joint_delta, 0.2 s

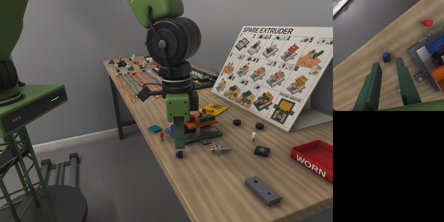R joints 15 41 113 1 26 -24, 768 -182 32, 0 0 -100, -16 99 0, 26. Torso joints 597. Base. Camera 846 -644 317, -21 90 -38, 98 20 -7

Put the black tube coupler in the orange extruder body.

R502509500498491505500 B500500500
